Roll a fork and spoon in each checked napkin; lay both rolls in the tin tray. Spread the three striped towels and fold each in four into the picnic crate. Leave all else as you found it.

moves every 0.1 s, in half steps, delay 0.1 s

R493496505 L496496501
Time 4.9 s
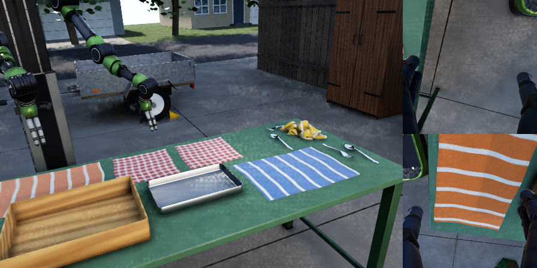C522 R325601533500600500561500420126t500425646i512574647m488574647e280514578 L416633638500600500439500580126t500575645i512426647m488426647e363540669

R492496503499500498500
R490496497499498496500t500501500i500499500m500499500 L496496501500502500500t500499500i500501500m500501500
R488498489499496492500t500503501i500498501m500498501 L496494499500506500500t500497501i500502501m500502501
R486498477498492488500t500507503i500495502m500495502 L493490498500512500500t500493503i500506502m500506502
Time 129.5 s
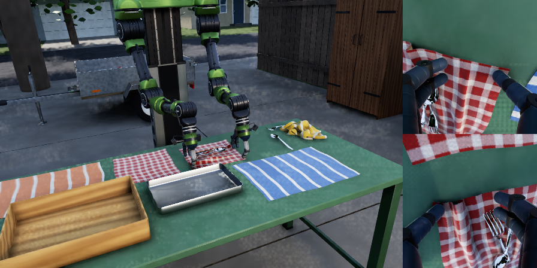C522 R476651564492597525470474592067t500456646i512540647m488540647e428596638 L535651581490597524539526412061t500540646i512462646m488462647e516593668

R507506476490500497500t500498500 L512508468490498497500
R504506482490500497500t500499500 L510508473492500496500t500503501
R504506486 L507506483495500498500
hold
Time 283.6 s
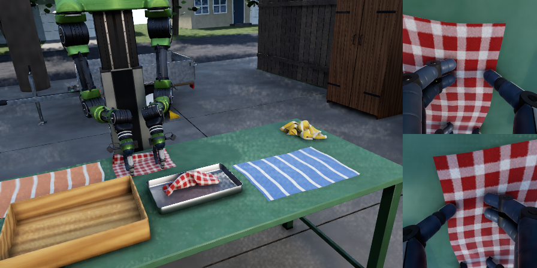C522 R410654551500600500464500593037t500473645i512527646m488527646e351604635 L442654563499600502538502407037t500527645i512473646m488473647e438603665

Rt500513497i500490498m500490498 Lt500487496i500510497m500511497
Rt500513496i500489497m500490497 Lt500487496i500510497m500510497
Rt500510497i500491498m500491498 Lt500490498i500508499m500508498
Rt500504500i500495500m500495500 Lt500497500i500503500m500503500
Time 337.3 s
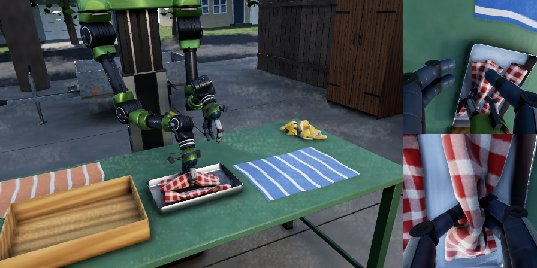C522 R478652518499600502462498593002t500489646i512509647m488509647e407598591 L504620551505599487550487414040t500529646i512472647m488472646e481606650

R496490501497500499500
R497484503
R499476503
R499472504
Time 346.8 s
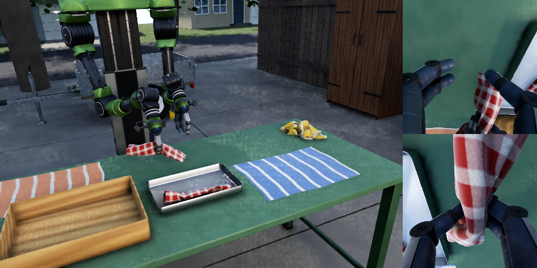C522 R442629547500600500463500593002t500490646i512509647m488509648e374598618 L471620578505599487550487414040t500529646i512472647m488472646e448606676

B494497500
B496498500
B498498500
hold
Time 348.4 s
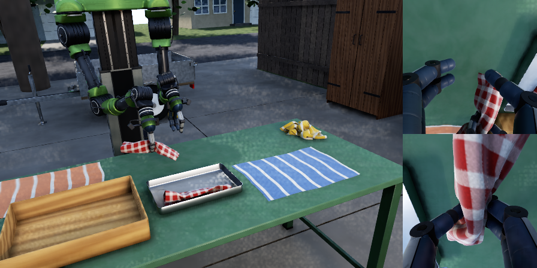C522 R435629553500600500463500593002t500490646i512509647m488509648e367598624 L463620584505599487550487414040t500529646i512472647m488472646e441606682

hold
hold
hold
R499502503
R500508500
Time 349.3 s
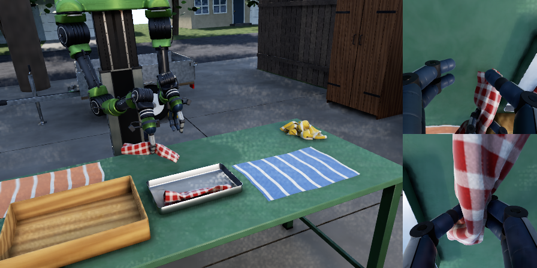C522 R436632553499600501463499593002t500490646i512509647m488509648e367598624 L463620584505599487550487414040t500529646i512472647m488472646e441606682

R506532492504498501500
R504532488505500502500
R505532485507500502500
R508532480510500503500
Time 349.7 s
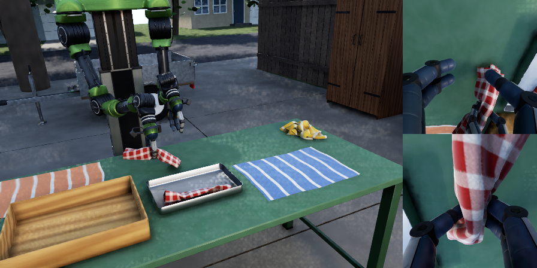C522 R437637551498600504462496592002t500490646i512509647m488509648e368597622 L463620584505599487550487414040t500529646i512472647m488472646e441606682

R508532476510500503500
R510532473510500505500
R512530473508500504500
R510528473507500502500
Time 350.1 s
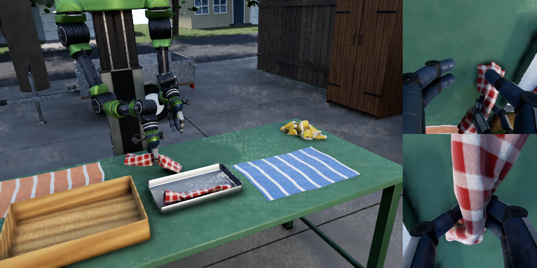C522 R438643548496599509462490592002t500490646i512509647m488509648e371594618 L463620584505599487550487414040t500529646i512472647m488472646e441606682

R508524476
R506520481
R505518485500500500500
R505518485
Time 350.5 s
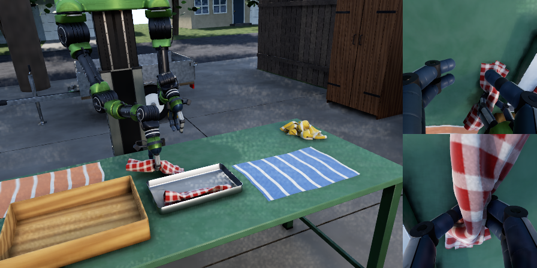C522 R440648543495599513462486592002t500490646i512509647m488509648e375591613 L463620584505599487550487414040t500529646i512472647m488472646e441606682

R505516485
R504514488
R503510490
hold
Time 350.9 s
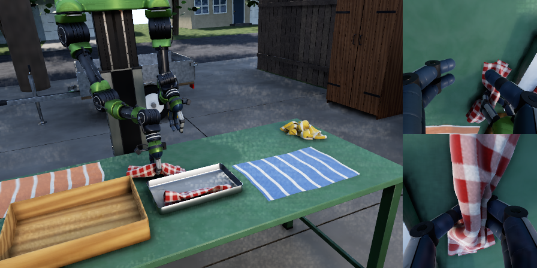C522 R441651541495599513462486592002t500490645i512509647m488509648e376589611 L463620584505599487550487414040t500529646i512472647m488472646e441606682

R499502498
hold
hold
hold
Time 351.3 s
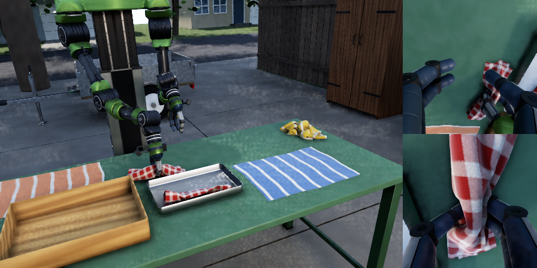C522 R441652540495599513462486592002t500490645i512509647m488509648e377588610 L463620584505599487550487414040t500529646i512472647m488472646e441606682

hold
hold
hold
R499498503
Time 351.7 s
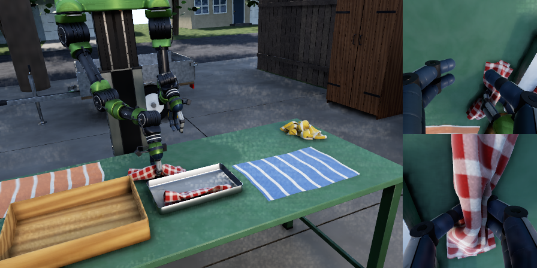C522 R441652540495599513462486592001t500491645i512509647m488510648e377588610 L463620584505599487550487414040t500529646i512472647m488472646e441606682

Rt500509497i500493497m500491496
R497496503497500499500t500498499i500502499m500501498
Rt500496500i500503499m500502498
R497496503496500499500t500487501i500512500m500511499
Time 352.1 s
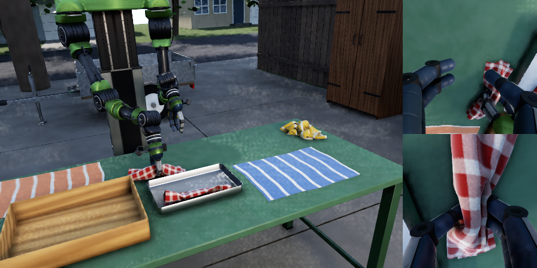C522 R441652540495599513462487592002t500491645i512509647m488510648e377588611 L463620584505599487550487414040t500529646i512472647m488472646e441606682

Rt500493501i500507500m500506500
R499496504497500499500t500489500i500511500m500511500
R499496504497500499500t500497500i500503500m500504500
Rt500491500i500509500m500509500
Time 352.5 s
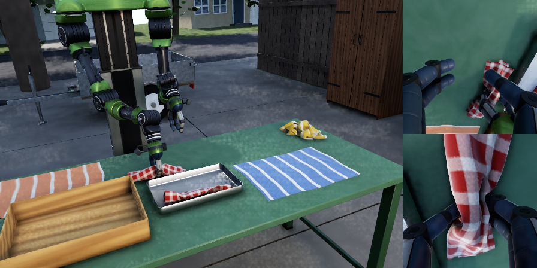C522 R441652540495599511462488592021t500480646i512518646m488518646e376589612 L463620584505599487550487414040t500529646i512472647m488472646e441606682

Rt500497500i500504500m500504500
Rt500493500i500507500m500507500
hold
hold
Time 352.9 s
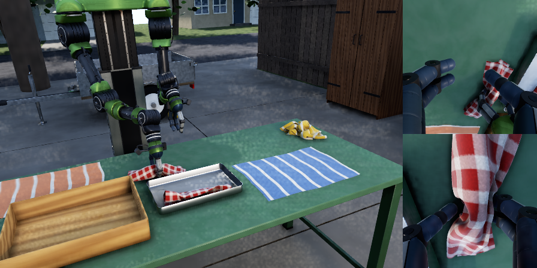C522 R441651540496599510462489592035t500473646i512525647m488525646e376590612 L463620584505599487550487414040t500529646i512472647m488472646e441606682

hold
hold
Rt500499500i500501500m500501500
hold
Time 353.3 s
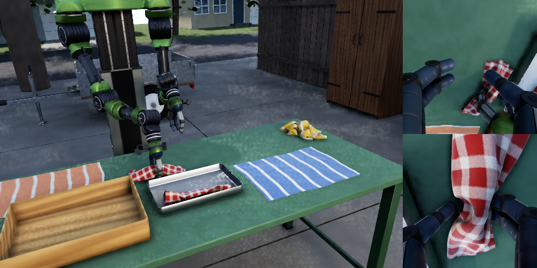C522 R441651540496599510462489592042t500470646i512529647m488529646e376590612 L463620584505599487550487414040t500529646i512472647m488472646e441606682

R498498501499500498500i500502500m500502500
R498496501m500501500
R498494501t500499500m500501500
R497484503497500499500m500501500
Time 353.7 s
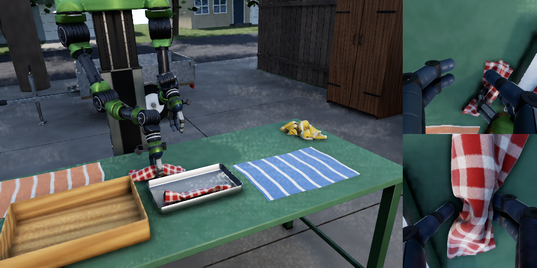C522 R441651540496599510462490592044t500469646i512530647m488530646e375590612 L463620584505599487550487414040t500529646i512472647m488472646e441606682

R497474503495500498500
R498462505492500496500
R498458505490500497500
R496456506490500497500
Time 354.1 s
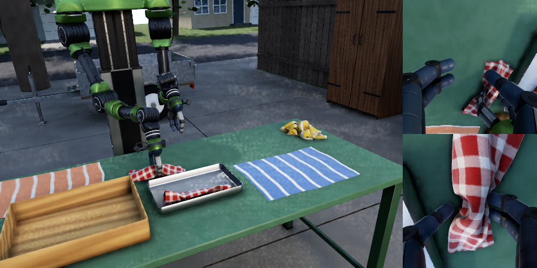C522 R441648541497600507462492592045t500468646i512530647m488531646e374591614 L463620584505599487550487414040t500529646i512472647m488472646e441606682

R493460505490500497500
R483462506
R474464505493502498500
R458466506493502498500
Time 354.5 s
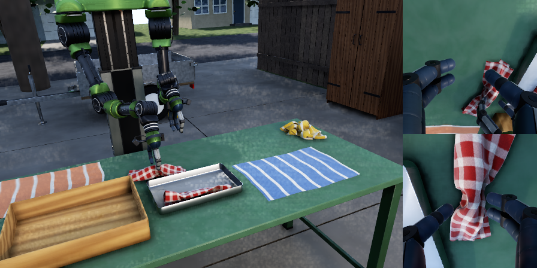C522 R440641541499600502462498593045t500468646i512530647m488531646e372593616 L463620584505599487550487414040t500529646i512472647m488472646e441606682

R446470509492504496500t500501500i500499500
R434470511m500499500
R427472511495504498500
R427474509495504498500t500501500i500499500m500498500
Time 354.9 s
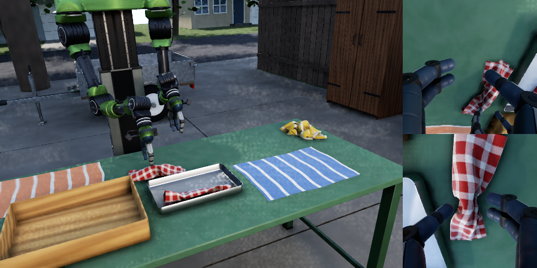C522 R433636542501600498464502593044t500469646i512530647m488531646e366597620 L463620584505599487550487414040t500529646i512472647m488472646e441606682

R435478508495504498500m500499500
R455486505496502499500
hold
hold
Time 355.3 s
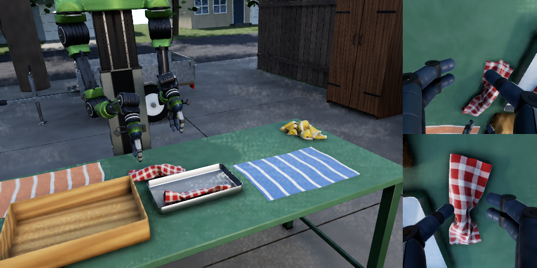C522 R422632543502600495466505594043t500470646i512529647m488529646e359601625 L463620584505599487550487414040t500529646i512472647m488472646e441606682

hold
hold
R497498503 L500500500500498500500
R493498505497500499500 L499500498500494500500
R488498508495502498500 L501504491501486502500
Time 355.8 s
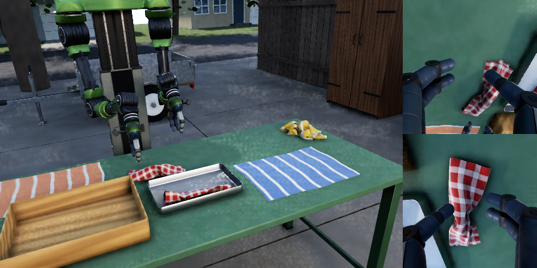C522 R421632543502600495466505594042t500470646i512529647m488529646e359601625 L464620584505599487550487414040t500529646i512472647m488472646e441606682

R481500513492502496500 L502506487501480504500t500499500i500501500
R474502518490504495500 L503510480501472504500
R471502519487504494500m500499500 L504512475502468506500
R469504521487504494500 L505514473502464506500
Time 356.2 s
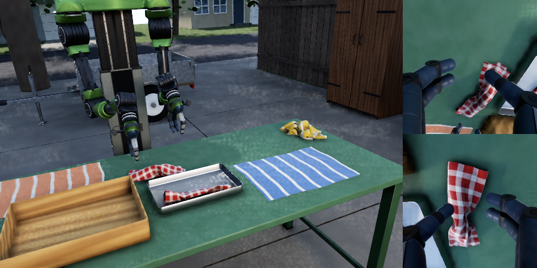C522 R419632545503600491467509594042t500470646i512529647m488529646e356602629 L464621582504599489558488420039t500529646i512473647m488472646e441606679

R467504522487504494500 L505514473504462505500t500499500
R469504521485504495500 L503516473503462503500m500501500
R469504521485504493500t500501500i500499500 L501516474503462503500
R471504521485504493500 L500516475501462504500
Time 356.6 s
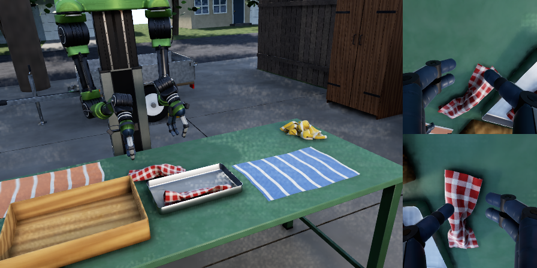C522 R414633548507598484470518594042t500470646i512529647m488529646e350605636 L465624577503600491574492433038t500528646i512473647m488472646e441605672

R474504522487504492500 L500516475501462504500t500499500
R476504521487502494500 L500516475501462504500m500501500
R476504521485502495500 L500518475501462504500
R478506521485502495500 L498518475501462504500
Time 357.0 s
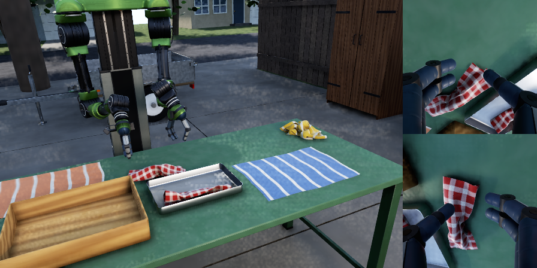C522 R409634551510596475472526592041t500471646i512528647m488529646e343606643 L465627573503600493587494451037t500527645i512473647m488473646e441603666

R478506521485502493500 L496518478503460503500t500499500
R479506520485502493500 L494518477503460503500t500501500i500501500m500501500
R480506522485502493500t500501500 L494518477501456504500t500501500
R481508524482504491500i500499500m500499500 L493520475501454504500t500501500
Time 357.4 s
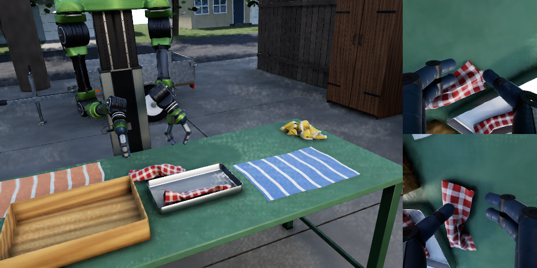C522 R406635554513594467474535590041t500471646i512528647m488529646e337607650 L464630569502600495596497472036t500527645i512473647m488474646e441601658

R479508524482504491500m500500501 L491520474502452506500t500499500
R481508524482502491500m500498500 L488520472502450506500t500499500
R481508524482502491500i500499500 L486520473502450506500
R483510523482502491500 L484520474501452504500
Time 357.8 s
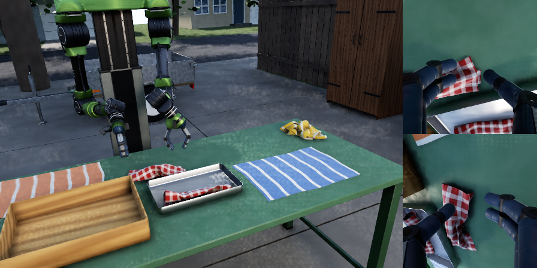C522 R403636557517589458478545587039t500471646i512528647m488528647e330606657 L463634564500600497600500499035t500527645i512474646m488474646e441597650

R483510523482502491500t500501500 L485520476501454504500
R485510522482500491500i500499500 L486522477501456504500
R488510519485500493500 L486522479501460504500t500499500
R489510517487500494500 L487524481501466504500i500501500
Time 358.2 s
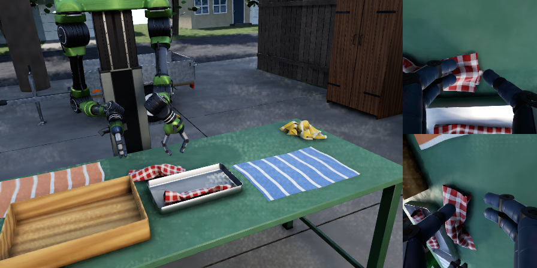C522 R400638560521584449481554582038t500472646i512527647m488527647e323605663 L461637560499600498597502526035t500527645i512474646m488474646e441593642

R492510513490500495500 L488524485501474504500
R495508510492500496500 L492526488501482504500
R496508508 L494528494501488502500
R498506505 L494530496t500501500
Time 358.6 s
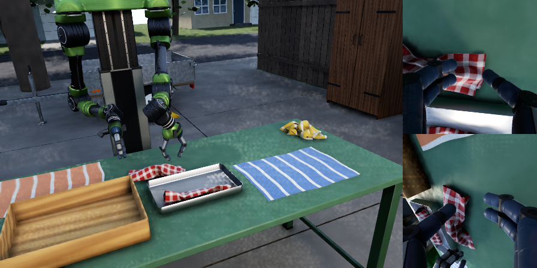C522 R399639562523579444483560578037t500472646i512526647m488527647e320604666 L458642557497600498591503542034t500526645i512475646m488474646e441589636

R499506503 L495532498
R501504502 L496532499
R501504502 L497528499
L498520501
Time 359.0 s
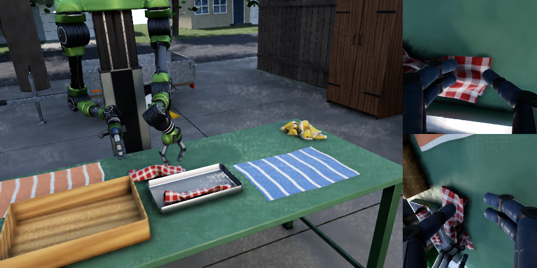C522 R398641563524579443483561578037t500472646i512526647m488527647e319604667 L458647556497600499590503544035t500526645i512475646m488474646e441588635

R501502502 L500512500
L501506502
hold
hold
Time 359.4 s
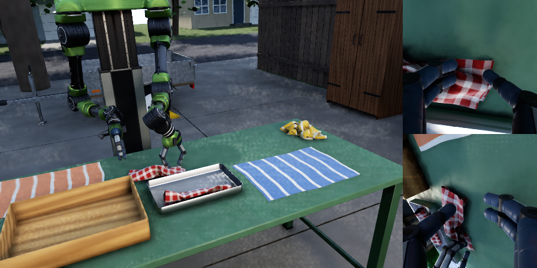C522 R398641563524579443483561578037t500472646i512526647m488527647e319604667 L457650555497600498590503544035t500527645i512475646m488474646e441588635

hold
L499502503
L498504501
L498508501
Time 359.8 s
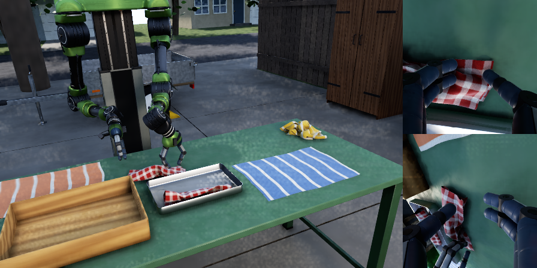C522 R398641562524579443483561578037t500472646i512526647m488527647e319604667 L458650555497600498590503544035t500527645i512475646m488474646e441588635

L498510501
L498510501
L498510501
L498510501
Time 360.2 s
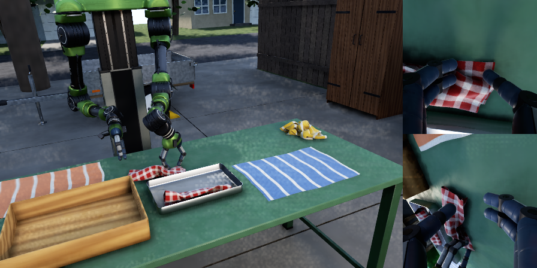C522 R398641562524579443483561578037t500472646i512526647m488527647e319604667 L457652555497600499590503544035t500527645i512475646m488474646e441588634

L498510501
L498510501m500501500
L498510501
Lt500499500
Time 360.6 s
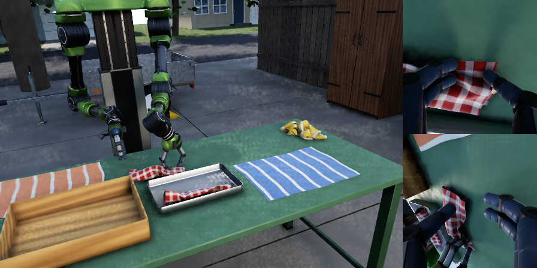C522 R398641563524579443483561578037t500472646i512526647m488527647e319604667 L457653555497600498590503544035t500527645i512475646m488475646e441587634

hold
R500500500
hold
hold
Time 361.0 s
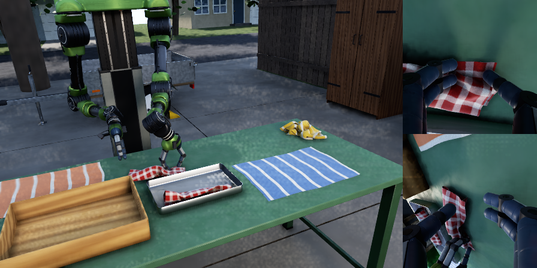C522 R398641563524579443483561578037t500472646i512526647m488527647e319604667 L457654555498600498590503544034t500526645i512475646m488475646e441587633

Lt500500501m500500501
hold
hold
Lt500498501i500502500m500502500
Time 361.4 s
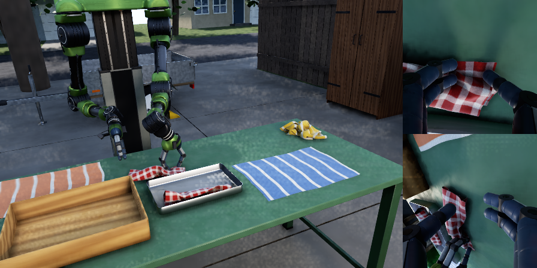C522 R398641563524579443483561578037t500472646i512526647m488527647e319604667 L457654555498600499590503544034t500526645i512475646m488475647e440587633

Lt500495499i500504499m500505499
Lt500490497i500508498m500509497
Lt500487496i500510498m500511497
Li500508498
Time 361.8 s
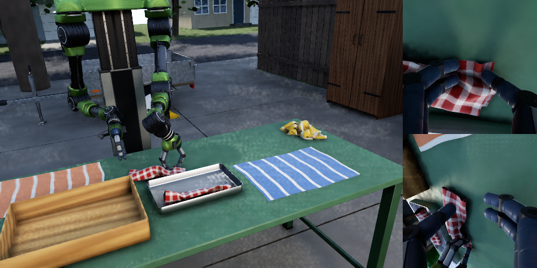C522 R398641563524579443483561578037t500472646i512526647m488527647e319604667 L457654555498600498590503544026t500522644i512479646m488480646e441587633

Lt500493499i500506499m500507499
Li500504500
Lt500499501m500502501
Lt500500501m500501501
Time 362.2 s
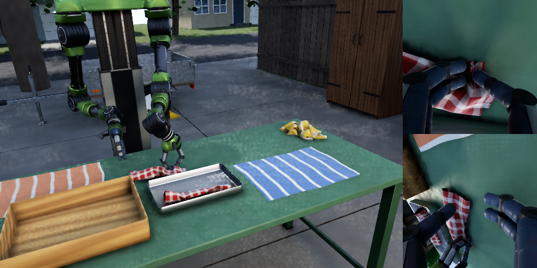C522 R398641562524579443483561578037t500472646i512526647m488527647e319604667 L457654555497600498590503544006t500511642i512487644m488489644e441587634

Lt500501501i500500501
L502504506501500502500t500500501i500501501m500501501
Lt500497500i500503500m500503500
Lt500495499i500504499m500505499
L501504504t500493498i500506498m500507498
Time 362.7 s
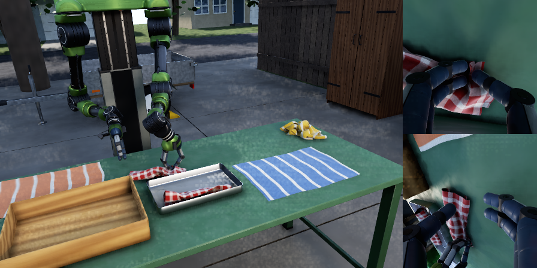C522 R398641562524579443483561578037t500472646i512526647m488527647e319604667 L457654555496600498590504544004t500510643i512489645m488490645e441587634

L501504504500500500500t500494498i500506498
L501502504498500501500t500495498m500506499
Lt500495498i500505499
L501502504499500503500
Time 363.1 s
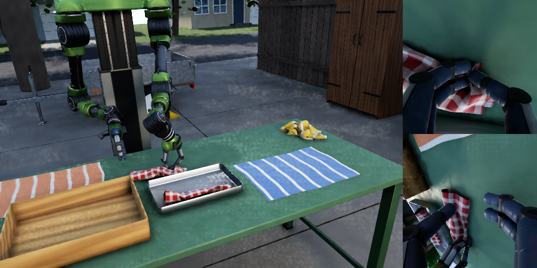C522 R398641562524579443483561578037t500472646i512526647m488527647e319604667 L457654555496600498590505544000t500506642i512493644m488493644e441587634

Lm500506498
Lt500494498i500505498
L501504504501500502500
hold
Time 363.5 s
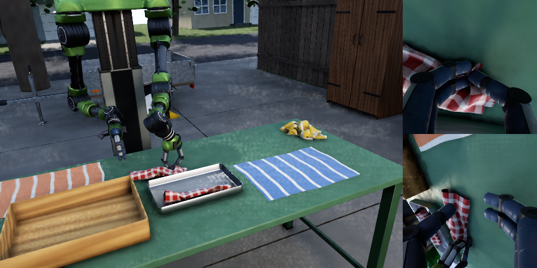C522 R398641562524579443483561578037t500472646i512526647m488527647e319604667 L457654555495600497590506544000t500506642i512493644m488494644e441587634

Lm500506498
Li500506498
hold
hold
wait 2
